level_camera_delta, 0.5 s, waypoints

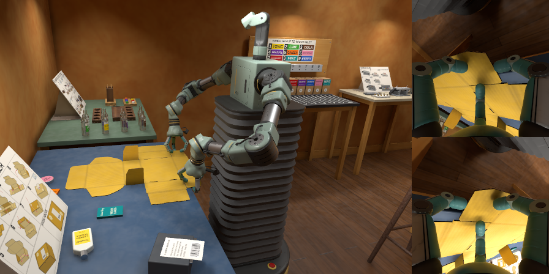R -134 658 1499, 10 93 -36, 27 -37 -89, 46, tips 0 -32 133, 26 15 132, -26 15 132. L -29 657 1159, -11 93 35, 28 37 -89, 45, tips 0 32 133, 26 -15 133, -26 -15 132. Base. Camera 660, 2 35 94, 100 -5 0

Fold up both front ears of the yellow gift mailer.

R501472491504500501498t500503499i500500501m500500501 L496471508497500500498t500497499i500500500m500500500
